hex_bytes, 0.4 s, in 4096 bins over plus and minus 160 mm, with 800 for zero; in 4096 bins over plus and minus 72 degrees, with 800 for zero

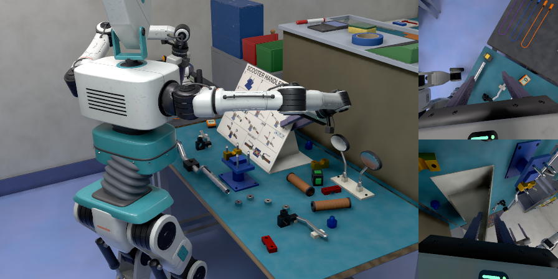R 264 754 1760, -61 56 57, -79 -50 -35, 36. L -187 690 2057, -22 97 11, 45 0 89, 81. Base. Camera 930, -2 41 91, 100 5 0

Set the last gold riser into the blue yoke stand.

8027F97FE800800800FFE8008008008008008005DE800800800
